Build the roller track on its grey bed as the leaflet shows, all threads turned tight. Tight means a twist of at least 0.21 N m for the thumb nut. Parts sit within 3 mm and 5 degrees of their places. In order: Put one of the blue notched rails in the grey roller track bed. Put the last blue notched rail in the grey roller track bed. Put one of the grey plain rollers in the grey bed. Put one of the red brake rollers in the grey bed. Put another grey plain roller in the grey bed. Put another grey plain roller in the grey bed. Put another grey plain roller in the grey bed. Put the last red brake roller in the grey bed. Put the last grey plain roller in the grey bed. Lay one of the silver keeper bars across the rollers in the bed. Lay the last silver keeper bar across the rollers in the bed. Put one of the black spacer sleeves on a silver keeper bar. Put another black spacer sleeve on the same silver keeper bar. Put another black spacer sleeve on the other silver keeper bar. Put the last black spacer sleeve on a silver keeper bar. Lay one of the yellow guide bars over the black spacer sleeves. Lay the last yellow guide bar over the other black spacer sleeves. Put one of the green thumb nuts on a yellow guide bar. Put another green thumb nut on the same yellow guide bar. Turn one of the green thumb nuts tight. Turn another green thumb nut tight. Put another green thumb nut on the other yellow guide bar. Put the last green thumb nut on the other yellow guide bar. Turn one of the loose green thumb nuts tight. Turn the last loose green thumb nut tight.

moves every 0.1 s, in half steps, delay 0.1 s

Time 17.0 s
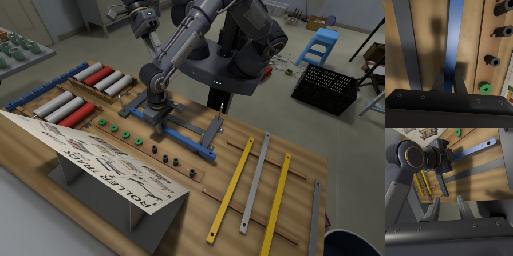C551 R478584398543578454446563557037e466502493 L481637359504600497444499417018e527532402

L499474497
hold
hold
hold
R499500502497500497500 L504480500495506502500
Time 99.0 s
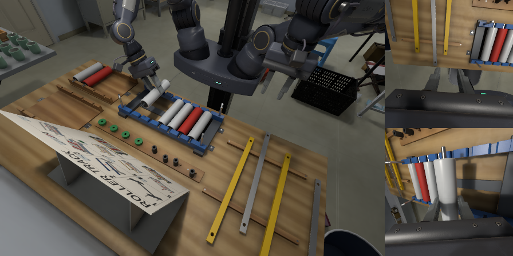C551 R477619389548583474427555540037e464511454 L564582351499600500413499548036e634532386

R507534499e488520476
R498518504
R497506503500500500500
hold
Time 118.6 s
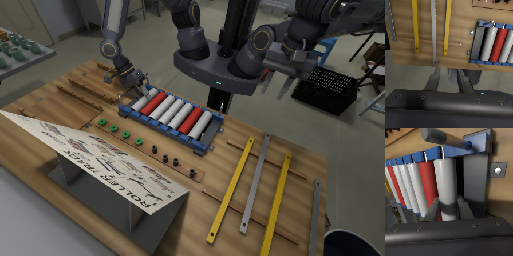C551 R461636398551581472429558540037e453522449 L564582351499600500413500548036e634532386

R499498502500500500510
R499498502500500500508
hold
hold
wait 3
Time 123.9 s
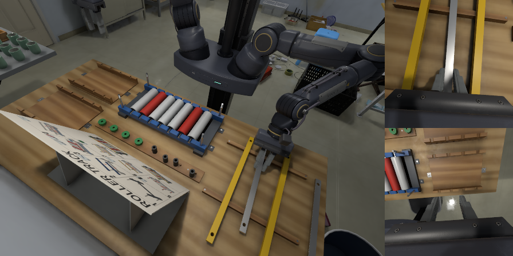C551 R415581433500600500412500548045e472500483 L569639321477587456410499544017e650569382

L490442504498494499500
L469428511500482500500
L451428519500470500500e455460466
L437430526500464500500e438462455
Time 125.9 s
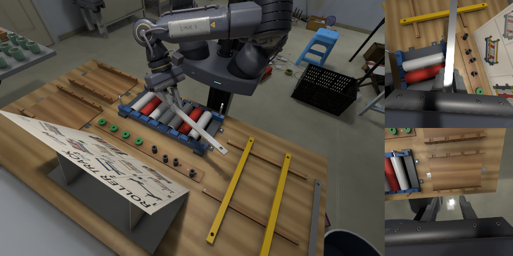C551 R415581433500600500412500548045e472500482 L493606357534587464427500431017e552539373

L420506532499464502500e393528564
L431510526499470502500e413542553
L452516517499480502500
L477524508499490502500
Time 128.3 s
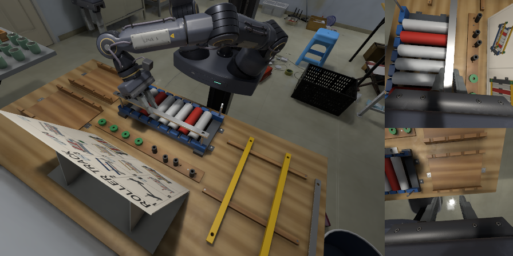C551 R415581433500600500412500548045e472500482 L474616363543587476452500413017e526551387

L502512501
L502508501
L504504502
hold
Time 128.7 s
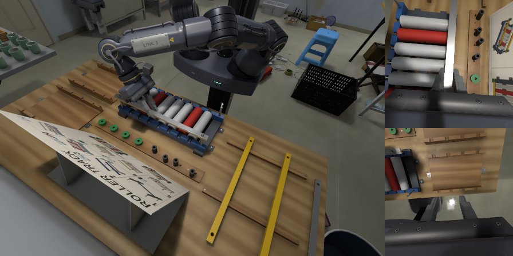C551 R415581433500600500412500548045e472500482 L474620363543587476452500413017e525553387

hold
L502516501
L502534501
L502544501
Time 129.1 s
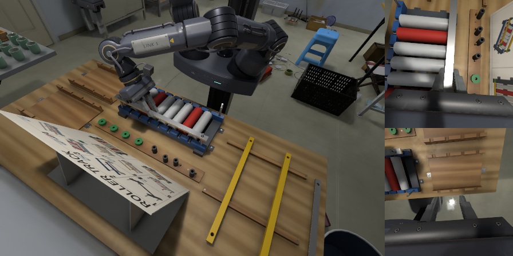C551 R415581433500600500412500548045e472500482 L474621363543587476452500413017e525553387

L502540501e496526494
L504528502e499522493
L504518502
L502508501
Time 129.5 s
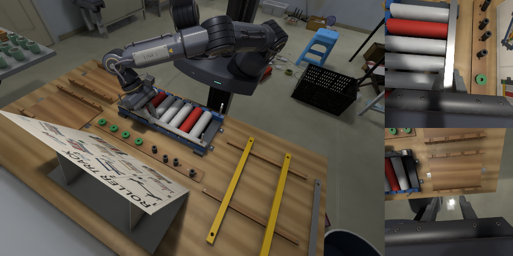C551 R415581433500600500412500548045e472500482 L474630363543587476452500413017e524558386

hold
hold
L504498500500500500515
hold
L502498501
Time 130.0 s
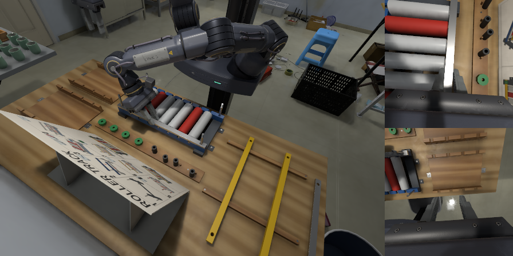C551 R415581433500600500412500548045e472500483 L474631363543587476452500413017e524559386

hold
hold
hold
L510478496499502502500
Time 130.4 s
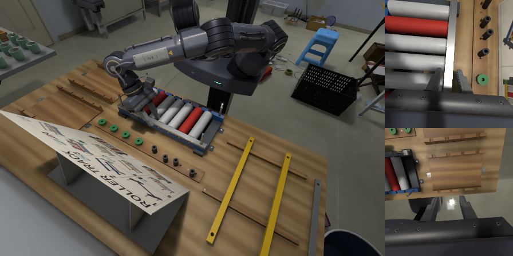C551 R415581433500600500412500548045e472500482 L474631363543587476452500413032e524559386

L522458488500504500500
L547450470500512500500
L571458454500520500500
L585458442500524500500e588440454
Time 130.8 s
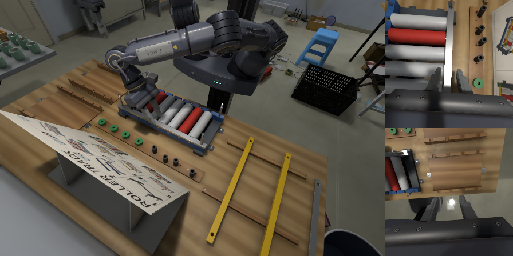C551 R415581433500600500412500548045e472500482 L479625360542587474448500415032e529552383

L586460443500524500500e588448460
L587460441498526499500e592450466
L585464440499528497500
L588468439501528498500
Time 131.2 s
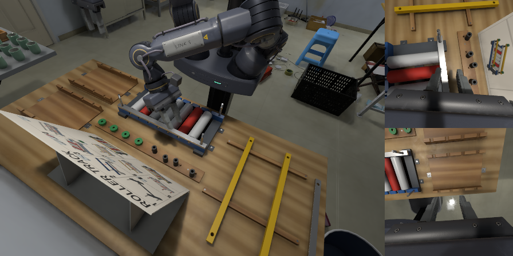C551 R415581433500600500412500548045e472500482 L497616347537587466433499426032e549540374

L591472438500530500500
L588476439498530499500e596466492
L587480436498532499500e597474497
L587488436500534500500e594478502
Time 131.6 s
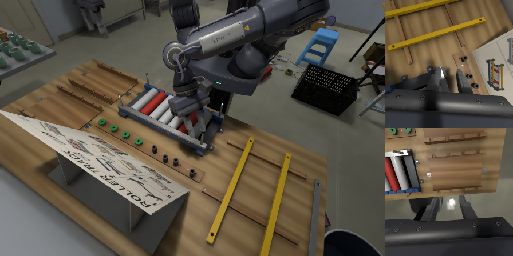C551 R415581433500600500412500548045e472500482 L515610334529586458418499443032e570530372

L584496437500536500500e590482507
L585504436498538499500e587486510
L585512436498538499500e582494510
L584520437498538499500
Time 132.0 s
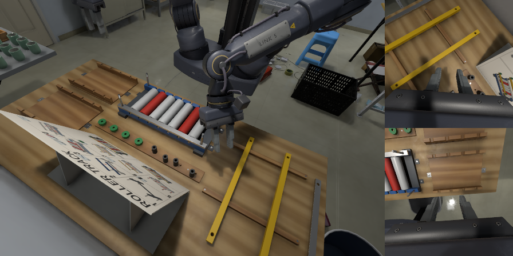C551 R415581433500600500412500548045e472500482 L534610319517586451406500467032e590526373

L582524438498538499500
L583526439498538499500
L583526441499534502500
L583526441499532502500e566528501
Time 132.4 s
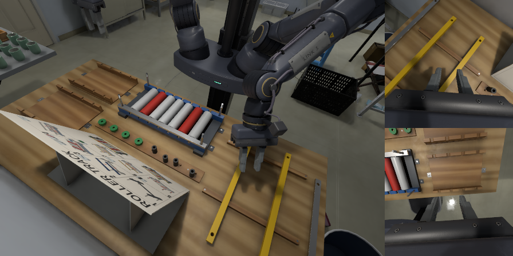C551 R415581433500600500412500548045e472500482 L551615306503585447400500495032e606526375

L583526441498532499500e565538499
L582528443498530499500e564546496
L584528444497530501500
L583528446497530501500
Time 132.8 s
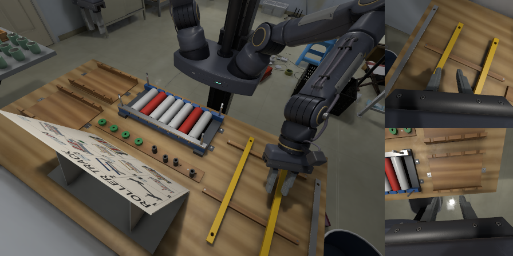C551 R415581433500600500412500548045e472500482 L569621292490585448402500519032e620534375

L584528444498528499500
L581528445498528499500
L580528447498526499500e547596491
L573528454498522499500
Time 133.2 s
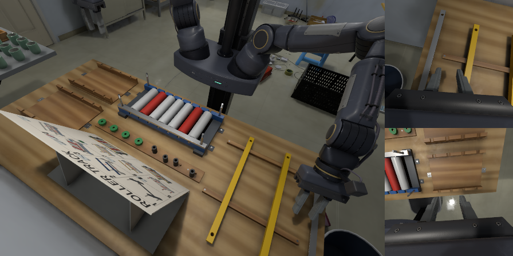C551 R415581433500600500412500548045e472500482 L587627280479584450408499538032e633549374

L556528465498518499500
L532530481498512499500
L511532494
L503520499
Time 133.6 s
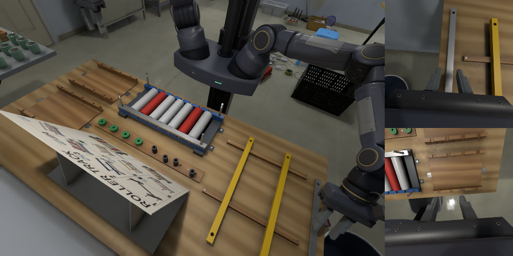C551 R416581433500600500412500548045e472500482 L600634272472584453414499550032e638565372

L499504502500500500500
hold
hold
hold
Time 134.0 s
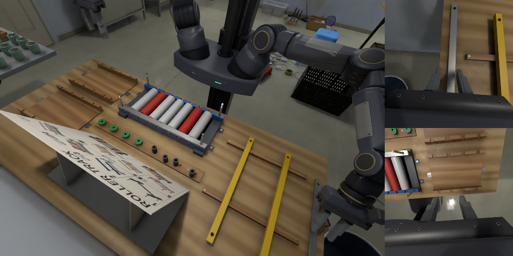C551 R416581433500600500412500548045e472500482 L600637271472584453414499551032e638567371

hold
L497498503
hold
L497496503
hold
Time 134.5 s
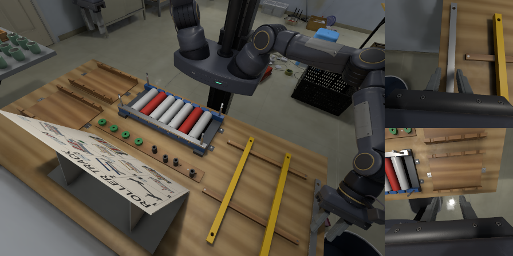C551 R416581433500600500412500548045e472500482 L600637271472584453414500550032e637567371

hold
hold
L500498511503498497500
L499500517507496494500
L498508514506498496500
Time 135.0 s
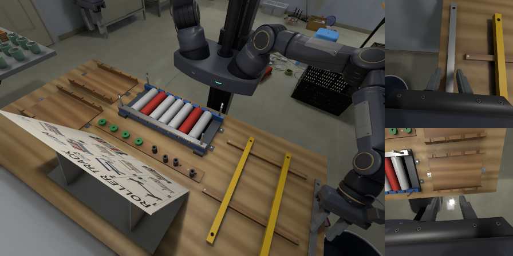C551 R416581433500600500412500548045e472500482 L600637272473585454413500550032e637566371

L498518510
L500522506
L501522503
L499512502
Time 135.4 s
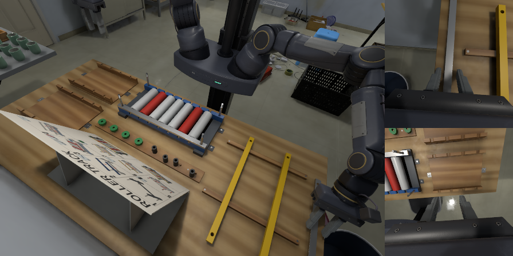C551 R416581433500600500412500548045e472500482 L599640274475586456413500549032e637566371

L499502502
hold
hold
L499500502502500501468
hold
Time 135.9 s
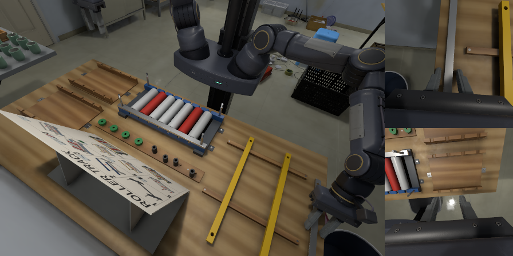C551 R416581433500600500412500548045e472500482 L599642274475586456413500549032e637567371

L499500502500500500500
hold
hold
hold
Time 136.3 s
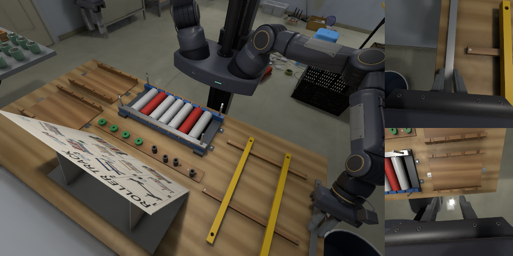C551 R416581433500600500412500548045e472500482 L600642274475586456413500549017e637567371

hold
hold
L494472504
L487444510500502500500e503472508
L472422525500510500500
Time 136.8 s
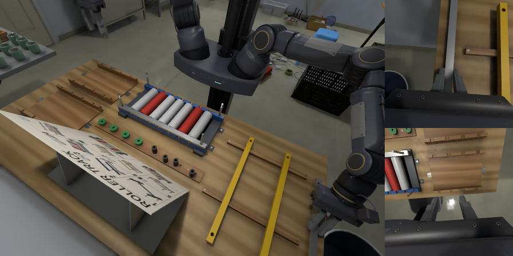C551 R416581433500600500412500548045e472500482 L599639274475587456413500549017e637566371

L456416544500516500500
L444420557500522500500
L437428565500526500500
L434440570499526502500e510460528
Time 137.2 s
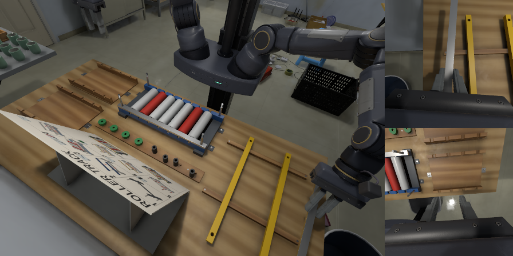C551 R416581433500600500412500548045e472500482 L589623284470587460420500560017e638554376

L433446574499528502500e510464528
L430452579500530500500e505466524
L430458581500532500500e503472519
L428466585500534500500e504478517
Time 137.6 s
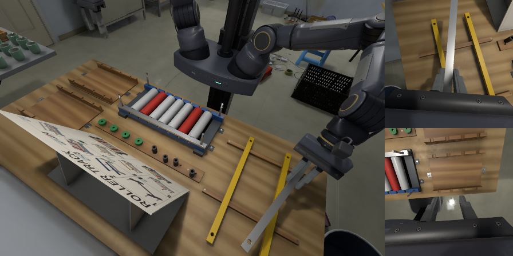C551 R416581433500600500412500548045e472500482 L575612300463587467435500576017e640545382

L427472587499534502500
L430478586499532502500
L428482589500534500500
L430486590502534501500e494496500
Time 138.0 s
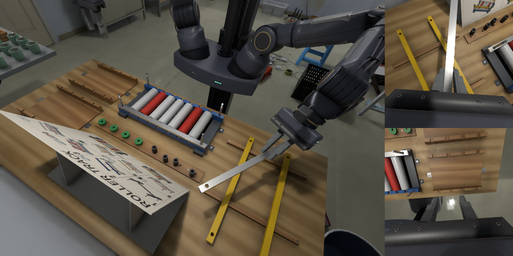C551 R416581433500600500412500548045e472500482 L559607318455587477455501589017e640540385

L430490590502536501500e494502493
L430494592499536502500e489502489
L433496589499534502500e486502486
L432498591500534500500e481504479
